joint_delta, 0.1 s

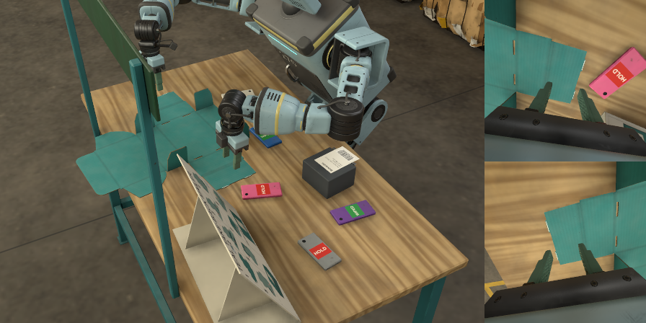R joints 137 48 -105 96 -78 80 -136, 553 -261 74, 1 10 -100, -2 100 9, 50. L joints 127 50 -91 98 96 -87 49, 546 257 74, 1 -10 -100, -2 100 -10, 50. Torso joints 318. Base. Camera 1189 1409 1172, -39 -66 -64, -85 53 -3

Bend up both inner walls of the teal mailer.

R472521476528461468508500 L473522472527466534503500 T498 B500500500
